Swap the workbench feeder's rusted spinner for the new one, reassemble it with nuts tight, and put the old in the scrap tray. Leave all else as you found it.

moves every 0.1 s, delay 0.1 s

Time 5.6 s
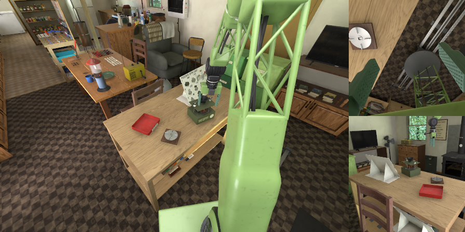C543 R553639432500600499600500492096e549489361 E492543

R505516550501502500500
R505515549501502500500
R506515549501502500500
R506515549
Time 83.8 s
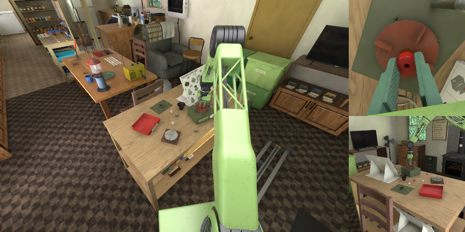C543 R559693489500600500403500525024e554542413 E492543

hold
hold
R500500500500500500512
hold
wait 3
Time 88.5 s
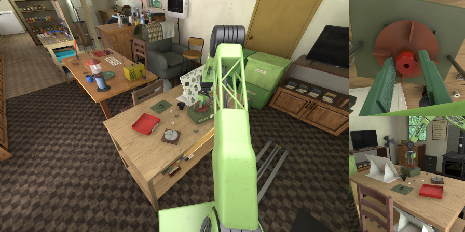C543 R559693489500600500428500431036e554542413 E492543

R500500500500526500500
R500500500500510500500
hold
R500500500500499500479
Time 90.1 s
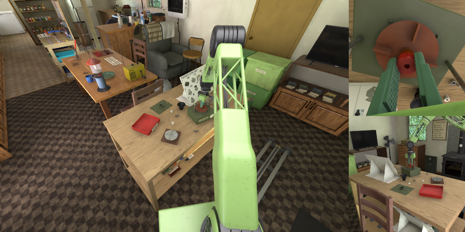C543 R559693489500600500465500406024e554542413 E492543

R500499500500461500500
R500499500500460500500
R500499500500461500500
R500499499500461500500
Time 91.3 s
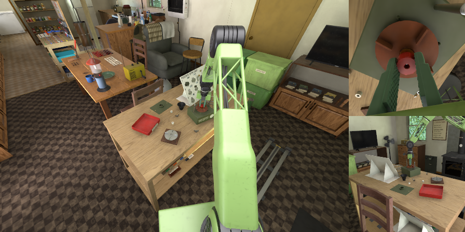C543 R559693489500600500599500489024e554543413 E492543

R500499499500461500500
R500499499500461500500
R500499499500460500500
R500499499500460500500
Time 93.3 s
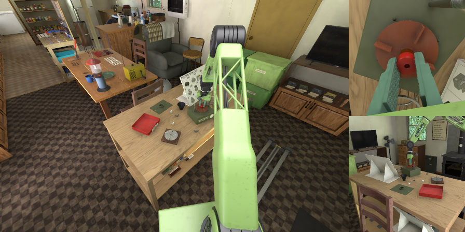C543 R559693489500600500404500526024e554542413 E492543

R500499500500496500500
hold
hold
R500499500500500500512
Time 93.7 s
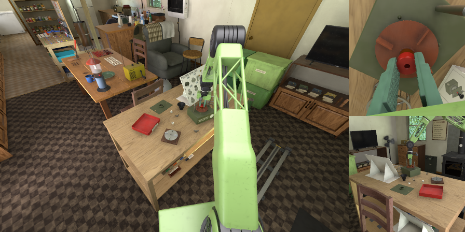C543 R559693489500600500403500523024e554542413 E492543

hold
hold
hold
R500501500500508500500
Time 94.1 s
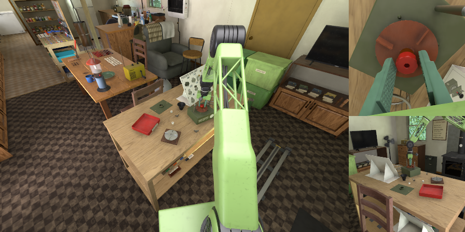C543 R559693489500600500403500523036e554542413 E492543

R500500500500524500500
R500500500500535500500
R500500500500539500500
R500500500500540500500
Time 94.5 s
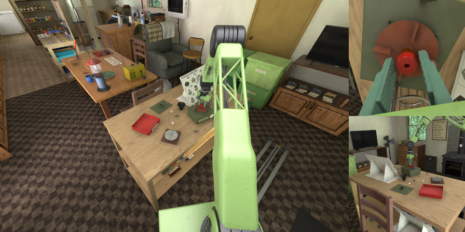C543 R559693489500600500423499564036e554542413 E492543

R500500500500539500500
R500500500500539500500
R500500500500540500500
R500500500499539500500
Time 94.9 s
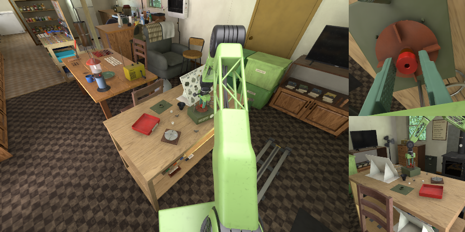C543 R559693489500600501474499597036e554542413 E492543

R500500500499539500500
R500500500500540500500
R500500500500539500500
R500500500500539500500
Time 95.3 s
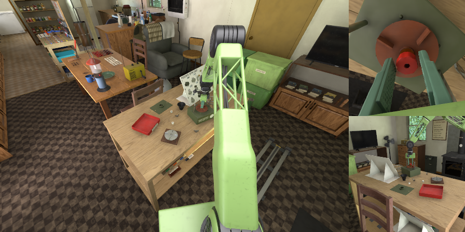C543 R559693489500600500534500594036e554542413 E492543

R500500500500539500500
R500500500500539500500
R500500500500540500500
R500500500500540500500
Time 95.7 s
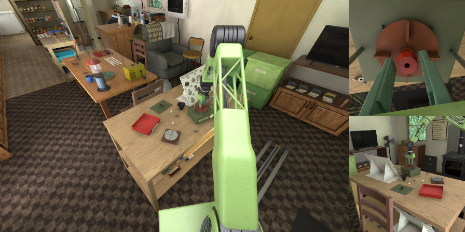C543 R559693489500600500581500558036e554542413 E492543

R500500500500539500500
R500500500500539500500
R500500500500539500500
R500500500500539500500
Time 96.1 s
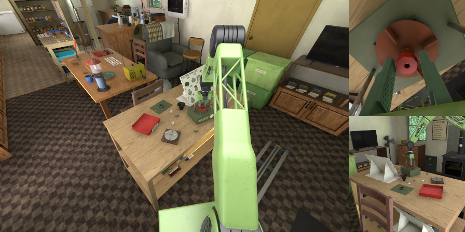C543 R559693489500600500600500501036e554542413 E492543

R500500500500539500500
R500500500500540500500
R500500500500540500500
R500500500500539500500
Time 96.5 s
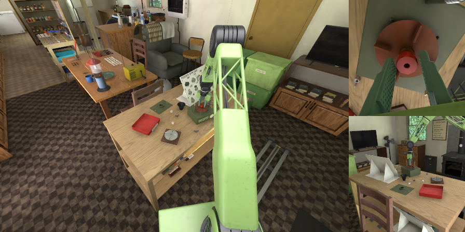C543 R559693489500600500583500444036e554542413 E492543

R500500500500539500500
R500500500500539500500
R500500500500539500500
R500500500500539500500
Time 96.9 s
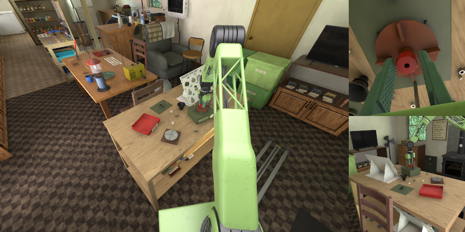C543 R559693489500600500536500407036e554542413 E492543

R500500500500540500500
R500500500500540500500
R500500500500539500500
R500500499500539500500
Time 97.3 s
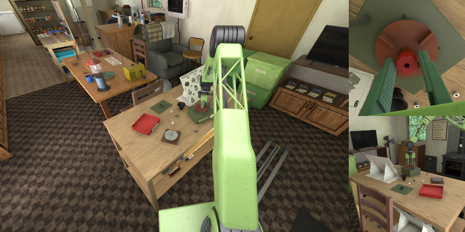C543 R559693489500600500476500403036e554542413 E492543

R500500499500539500500
R500500500500539500500
R500500501500539500500
R500500500500537500500
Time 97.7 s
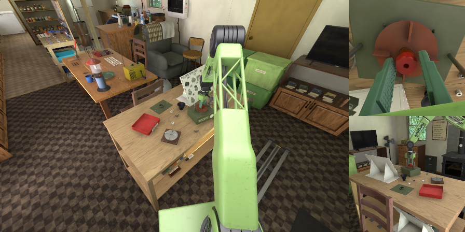C543 R559693489500600500425500433036e554542413 E492543

R500500500500523500500
hold
hold
R500500500500500500479
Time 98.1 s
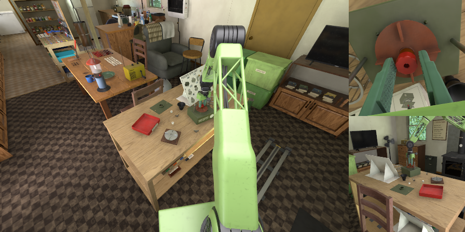C543 R559693489500600500413500450036e554542413 E492543

hold
hold
hold
hold
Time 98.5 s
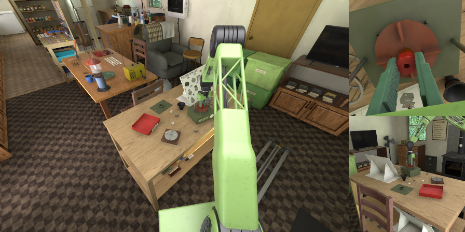C543 R559693489500600500413500450024e554542413 E492543

hold
R500500500500497500500
R500500500500483500500
R500500500500468500500
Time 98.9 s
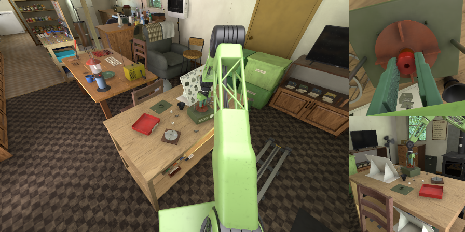C543 R559693489500600500419500441024e554542413 E492543

R500500500500462500500
R500500500501461500500
R500500500501461500500
R500500500500460500500
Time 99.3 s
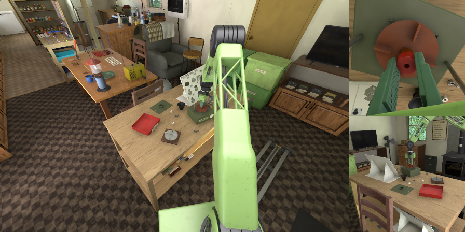C543 R559693489500600500466500406024e554542413 E492543

R500500500500460500500
R500500500500461500500
R500500500500461500500
R500500500500461500500
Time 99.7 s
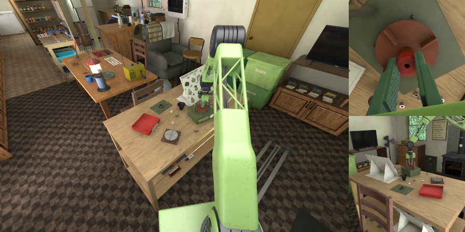C543 R559693489500600500526500404024e554542413 E492543

R500500500500461500500
R500500500500460500500
R500500500500460500500
R500500500500461500500
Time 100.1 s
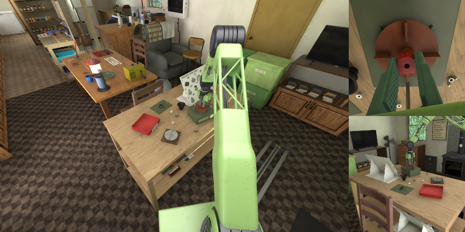C543 R559693489500600500577500436024e554542413 E492543

R500500500500461500500
R500500500500460500500
R500500500500460500500
R500500500500461500500
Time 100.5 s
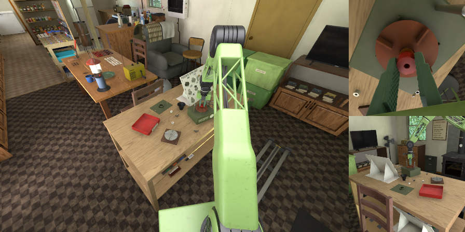C543 R559693489500600500600500492024e554542413 E492543

R500500500500461500500
R500500499500461500500
R500500499500461500500
R500500499500460500500
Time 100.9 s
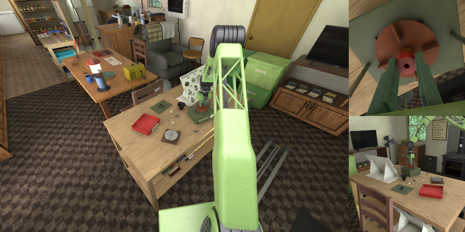C543 R559693489500600500587500549024e554542413 E492543

R500500500500460500500
R500500500500461500500
R500500499500461500500
R500500499500461500500
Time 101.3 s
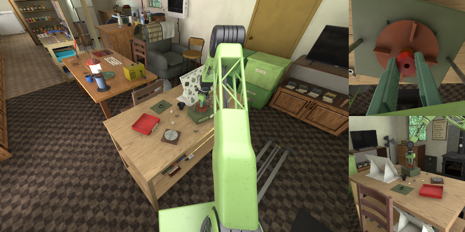C543 R559693489500600500543500590024e554542413 E492543

R500500499500461500500
R500500499500460500500
R500500499500460500500
R500500499500461500500
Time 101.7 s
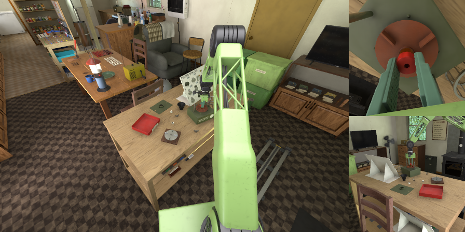C543 R559693489500600501484500599024e554542413 E492543

R500500499500461500500
R500500499500460500500
R500500499500460500500
R500500499500461500500
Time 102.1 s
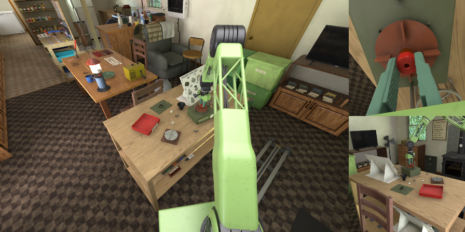C543 R559693489500600501430500571024e554542413 E492543

R500500499500461500500
R500500499500461500500
R500500499500471500500
R500500499500487500500
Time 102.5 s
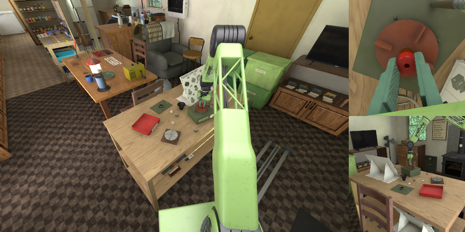C543 R559693489500600500403500525024e554542413 E492543

hold
hold
R500500499500501500512
hold
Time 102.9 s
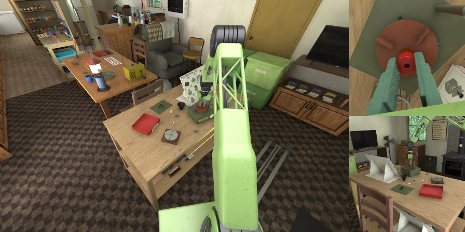C543 R559693489500600500403500523024e554542413 E492543

hold
hold
R500500501500504500500
R500500501500519500500
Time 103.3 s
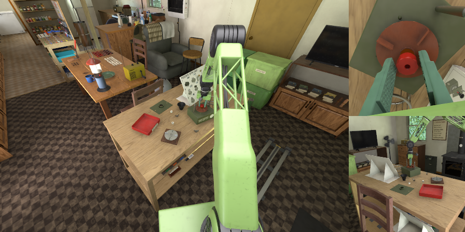C543 R559693489500600500403500525036e554542413 E492543

R500500500500534500500
R500500500500540500500
R500500500500541500500
R500500500500540500500
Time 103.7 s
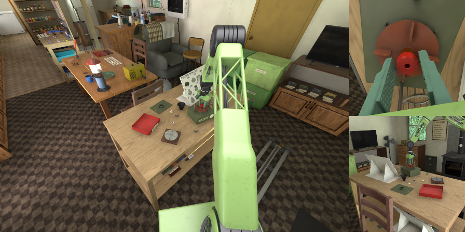C543 R559693489500600500432500574036e554542413 E492543

R500500500500540500500
R500500500500541500500
R500500500500541500500
R500500500500540501500
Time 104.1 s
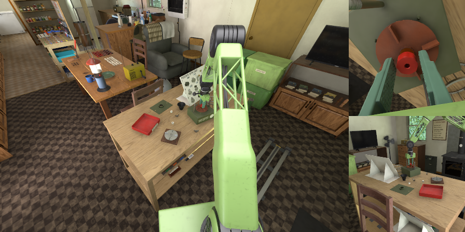C543 R559693489500600500488500599036e554542413 E492543

R500500500500540501500
R500500500500541500500
R500500500500541500500
R500499500500540500500
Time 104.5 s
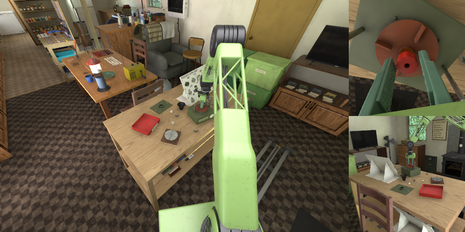C543 R559693489500600500549500587036e554542413 E492543

R500500500500540500500
R500500500500540500500
R500500500499541500500
R500500500500541500500
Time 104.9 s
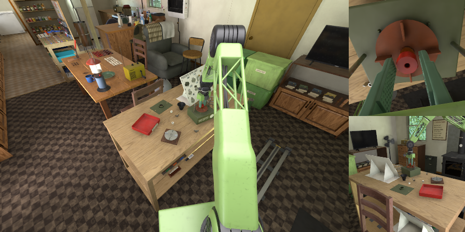C543 R559693489500600500590500543036e554542413 E492543

R500500500500540500500
R500500500500540500500
R500500500500541500500
R500500500500541500500
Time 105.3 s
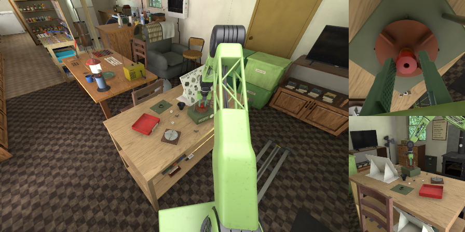C543 R559693489500600500598500482036e554542413 E492543

R500500500500540500500
R500500500500540500500
R500500500500541500500
R500500500500541500500
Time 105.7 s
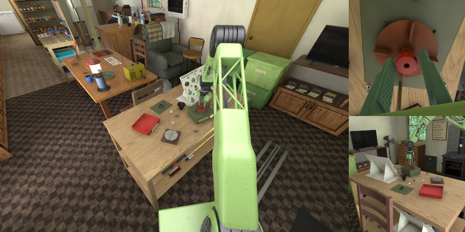C543 R559693489500600500569500427036e554542413 E492543

R500500500500540500500
R500500500500540500500
R500500500500541500500
R500500500500541500500
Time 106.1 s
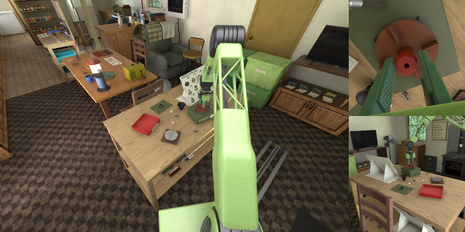C543 R559693489500600500513500401036e554542413 E492543

R500500500500540500500
R500500500501540500500
R500500500501540500500
R500500500500541500500
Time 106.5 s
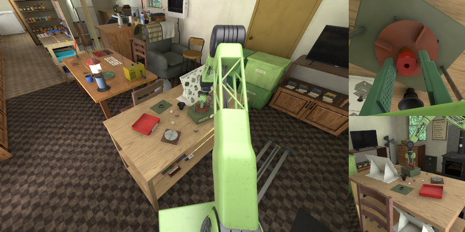C543 R559693489500600500453500412036e554542413 E492543

R500500500500541500500
R500500500500536500500
R500500500500521500500
R500500500500507500500
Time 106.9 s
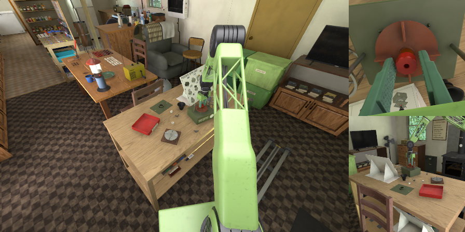C543 R559693489500600500417500445036e554542413 E492543

R500500500
R500500500500500500479
hold
R500500500
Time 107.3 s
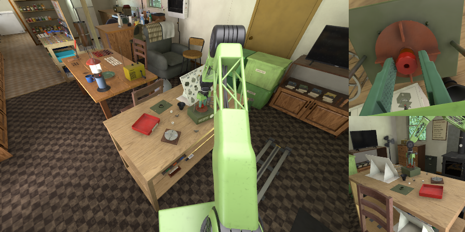C543 R559693489500600500416500446026e554542413 E492543

hold
hold
hold
R500499500500496500500
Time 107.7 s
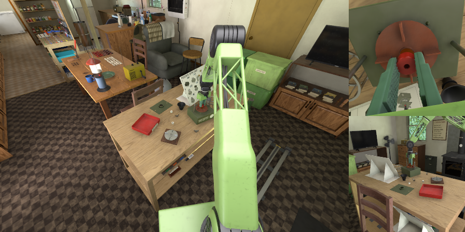C543 R559693489500600500416500446024e554542413 E492543

R500499500500481500500
R500499500500466500500
R500499500500460500500
R500499500500459500500
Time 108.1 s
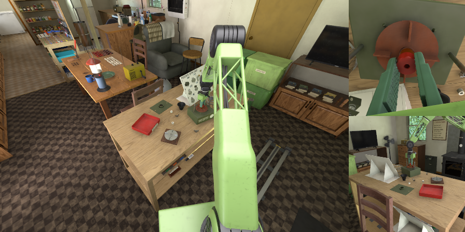C543 R559693489500600500447500415024e554542413 E492543

R500499500500459500500
R500499500500460500500
R500499500500460500500
R500499500500459500500
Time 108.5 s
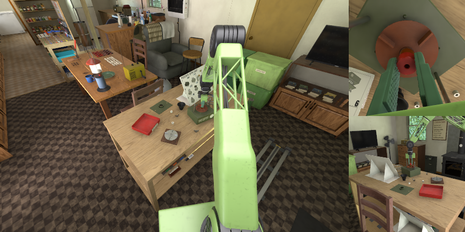C543 R559693489500600500506500400024e554542413 E492543

R500499499500459500500
R500499499500459500500
R500499499500460500500
R500499499500460500500
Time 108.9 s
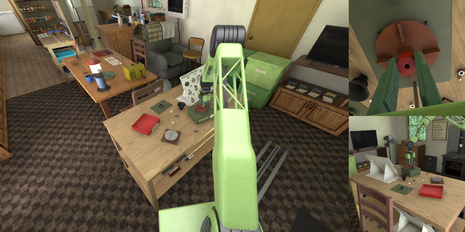C543 R559693489500600500564500423024e554542413 E492543

R500499499500459500500
R500499499500459500500
R500499499500459500500
R500499499500460500500
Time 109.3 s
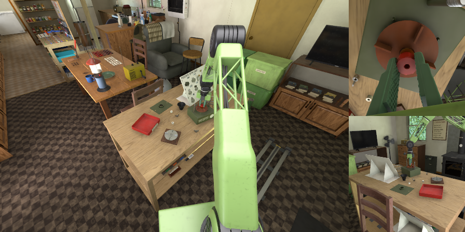C543 R559693489500600500597500475024e554542413 E492543

R500499499500460500500
R500499499500459500500
R500499499500459500500
R500499499500460500500
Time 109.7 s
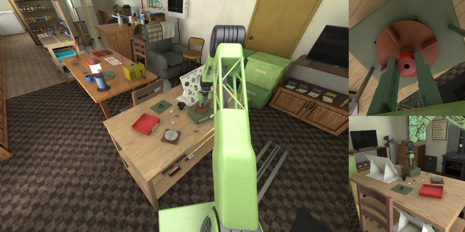C543 R559693489500600500593500536024e554542413 E492543

R500499499500460500500
R500499499500459500500
R500499499500459500500
R500499499500459500500
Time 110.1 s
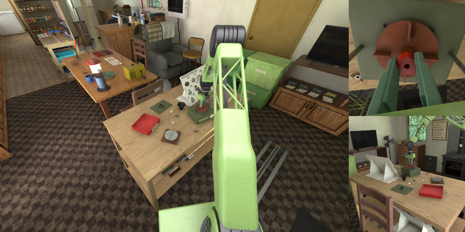C543 R559693489500600500554500584024e554542413 E492543

R500499499500459500500
R500499499500460500500
R501499499500460500500
R501499499500459500500
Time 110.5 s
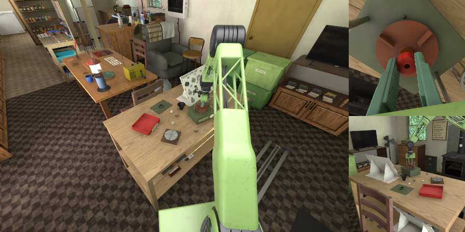C543 R559693489500600500495500600024e554542413 E492543

R500499500500459500500
R500499500500460500500
R500499500500460500500
R500499500500459500500
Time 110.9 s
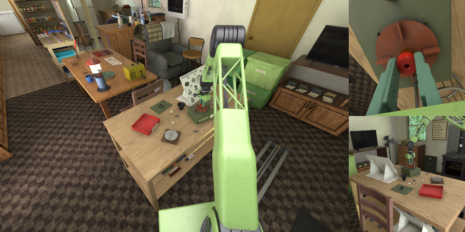C543 R559693489500600500438500578024e554542413 E492543

R500499500500459500500
R500499500500460500500
R500499500500464500500
R500499500500478500500
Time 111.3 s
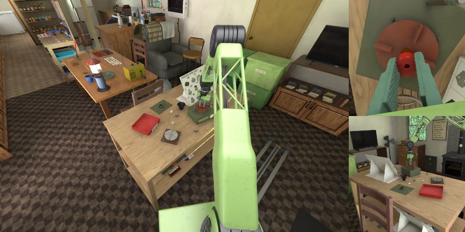C543 R559693489500600500404500529024e554542413 E492543

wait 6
R500498500
hold
hold
R500498500500500500512
hold
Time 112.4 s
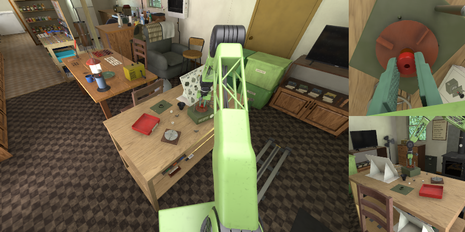C543 R559693489500600500403500523024e554542413 E492543

hold
hold
R500501500500504500500
R500500500500518500500
